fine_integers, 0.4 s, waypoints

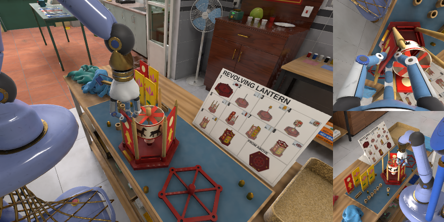R 365 -165 1010, -2 1 -100, 100 1 -2, 1, tips 0 -12 146, 6 4 144, -5 4 145. Base. Camera 187 -594 1396, 49 61 -62, 80 -60 4
36458,-16473,101023,-21954,-22198,163,96,0,-1194,14552,558,437,14392,-485,421,14472,0,0,0

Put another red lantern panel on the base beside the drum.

36457,-16469,100913,-21952,-22206,156,299,0,-1352,14566,688,504,14412,-625,493,14489,2,18,0
